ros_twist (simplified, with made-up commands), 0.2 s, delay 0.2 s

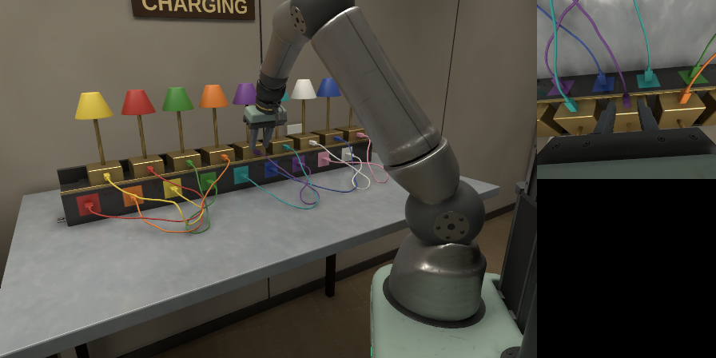R 467 -405 141, 30 -30 -91, 71 70 0, 34. Base. Camera 178 584 377, 24 -92 -32, -97 -25 -3

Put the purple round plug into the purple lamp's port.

twist: {linear: {x: -0.130, y: 0.134, z: 0.065}, angular: {x: 0.00, y: 0.00, z: 0.00}}
gripper: {position: 0.050}
cmd_vel: {linear: {x: 0.000, y: 0.000}, angular: {z: 0.00}}
